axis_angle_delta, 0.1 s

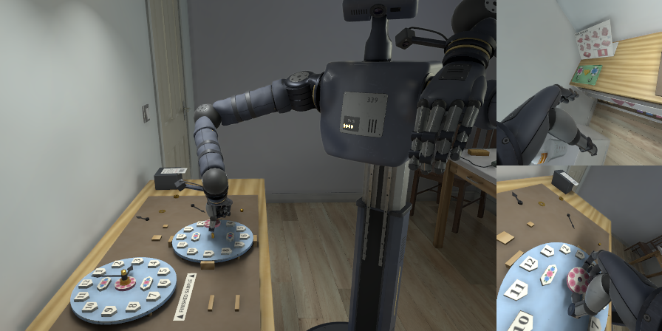R 359 -364 79, 5 -6 -100, -78 -62 0, 31, tips 16 15 108, 16 77 108, 6 45 63, -10 42 56, -22 42 51. L 476 268 456, 0 0 -100, -100 0 0, 96, tips 15 12 123, 21 -106 124, 4 -106 125, -12 -107 122, -28 -104 102. Base. Camera 1042 403 607, -71 -64 -30, -66 75 -2

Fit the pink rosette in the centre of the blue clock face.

right position: 0.0 0.0 -0.1; rotation: 0.03 0.04 -1.00 0.1; gripper: 1.5; thumb: 0.0 0.7 -0.1; index: 0.0 -0.5 -0.1; middle: 0.0 -0.1 0.1; ring: 0.0 0.0 0.1; little: 0.0 0.0 0.0
left position: 0.0 0.0 0.0
base: 0.0 0.0 0.0
